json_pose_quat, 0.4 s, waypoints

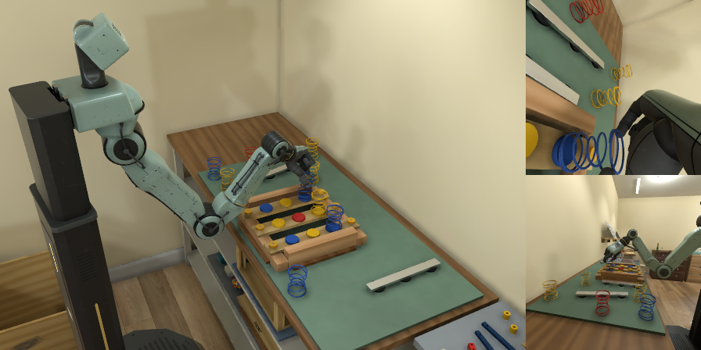R 693 -97 142, 45 -37 -82, 63 77 0, 32, tips 21 22 132, 21 92 136, 8 54 78, -13 50 70. Camera -312 -1288 1112, 48 71 -52, 83 -56 -1
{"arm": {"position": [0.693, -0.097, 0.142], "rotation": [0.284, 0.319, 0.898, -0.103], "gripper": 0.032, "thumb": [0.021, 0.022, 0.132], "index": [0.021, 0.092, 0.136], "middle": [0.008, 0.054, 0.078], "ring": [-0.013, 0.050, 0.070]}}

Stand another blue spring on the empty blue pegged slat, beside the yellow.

{"arm": {"position": [0.687, -0.098, 0.142], "rotation": [0.313, 0.331, 0.888, -0.066], "gripper": 0.017, "thumb": [0.022, 0.025, 0.131], "index": [0.022, 0.089, 0.135], "middle": [0.008, 0.053, 0.078]}}
